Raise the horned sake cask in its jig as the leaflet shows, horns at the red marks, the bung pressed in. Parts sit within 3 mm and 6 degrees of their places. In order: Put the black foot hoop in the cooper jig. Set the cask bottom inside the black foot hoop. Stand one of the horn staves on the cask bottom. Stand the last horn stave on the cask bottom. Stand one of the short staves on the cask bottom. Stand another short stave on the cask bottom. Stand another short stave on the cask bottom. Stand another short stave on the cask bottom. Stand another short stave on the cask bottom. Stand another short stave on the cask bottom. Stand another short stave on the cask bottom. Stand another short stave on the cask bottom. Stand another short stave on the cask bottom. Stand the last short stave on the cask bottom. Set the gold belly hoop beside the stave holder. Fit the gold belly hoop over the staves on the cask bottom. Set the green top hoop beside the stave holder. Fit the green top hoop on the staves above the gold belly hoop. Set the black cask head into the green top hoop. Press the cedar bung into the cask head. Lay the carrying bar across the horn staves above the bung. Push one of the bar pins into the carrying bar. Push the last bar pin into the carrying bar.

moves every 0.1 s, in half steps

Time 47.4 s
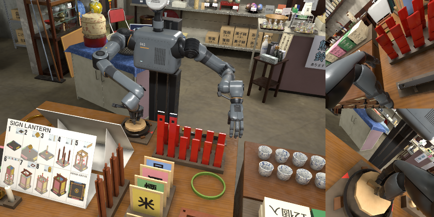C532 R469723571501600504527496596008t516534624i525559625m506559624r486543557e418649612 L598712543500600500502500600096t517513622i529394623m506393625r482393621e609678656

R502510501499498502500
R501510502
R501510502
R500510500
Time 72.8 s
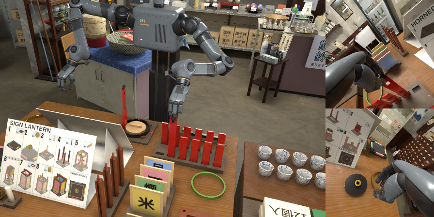C532 R370689598500600500434500425016t517530623i525563625m506563625r487540567e371592692 L518672512498600493528507596001t517463623i524445624m506445624r487460562e589646601

Lr500500497
hold
hold
L500492500r500499497
L500484500
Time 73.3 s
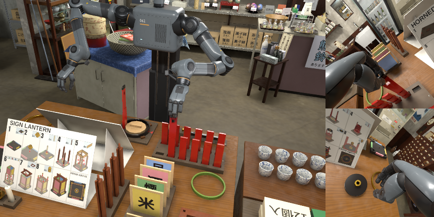C532 R370689598500600500434500425016t517530623i525563625m506563625r487540567e371592692 L518671512498600493528507596001t517463623i524444624m506445624r487459558e589646601

L501472502
L497462505500502500500
L487452514498516501500r500498499
L478448527497534503500
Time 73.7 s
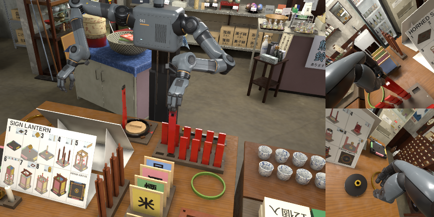C532 R370689598500600500434500425016t517530623i525563625m506563625r487540567e371592692 L516662514497600493536508593001t517463623i524444625m506445624r486458557e590644599

L469452544495550505500
L462458556494560508500
L459468563494566508500
L459476568493568506500
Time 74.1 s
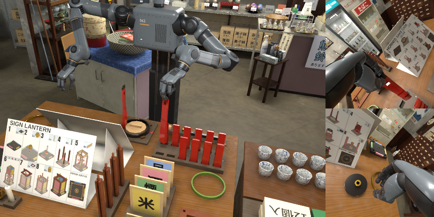C532 R370689598500600500434500425016t517530623i525563625m506563625r487540567e371592692 L507654526489599491573514567001t517463623i524444625m506445624r486457556e595640601

L456482573493568504500
L453488577494568502500
L451494584498568499500
L448500589498568494500
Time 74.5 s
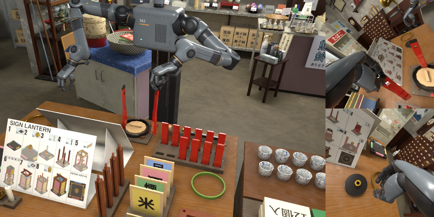C532 R370689598500600500434500425016t517530623i525563625m506563625r487540567e371592692 L497652543486599493596516523001t517463623i524444625m506445624r486457556e596638601

L447510594502568491500
L450518595505566488500
L459530582507556490500
L470538564506544492500
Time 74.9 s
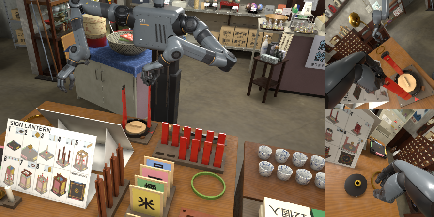C532 R370689598500600500434500425016t517530623i525563625m506563625r487540567e371592692 L488657562492600501598508479001t517463623i524444625m506445624r486457556e590638595

L484534538503526497500
L496524514
Lt504468484i498519491
L502504501
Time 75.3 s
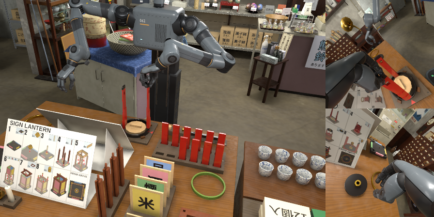C532 R370689598500600500434500425016t517530623i525563625m506563625r487540567e371592692 L487661565493600502596507472001t517463623i524444625m506445624r486457556e588640594

L500500500
hold
hold
hold
L500500500
